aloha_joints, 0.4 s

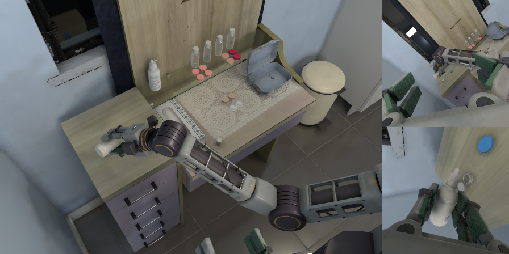R joints 45 -8 10 81 -16 -68 -72, 846 -299 217, 81 -15 -57, -48 39 -78, 39. L joints 18 7 -19 138 48 -68 144, 484 -35 374, 51 -86 -9, -80 -43 -42, 112. Torso joints 250. Camera 528 164 1089, 10 -54 -84, -98 -19 1
[0.322, 0.115, -0.324, 2.400, 0.839, -1.189, 2.509, 1.00, 0.779, -0.139, 0.169, 1.405, -0.273, -1.187, -1.254, 0.35, 0.250]

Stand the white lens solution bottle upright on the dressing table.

[0.323, 0.115, -0.324, 2.400, 0.839, -1.190, 2.510, 1.00, 0.642, -0.069, 0.078, 1.584, -0.295, -1.225, -1.447, 0.29, 0.250]
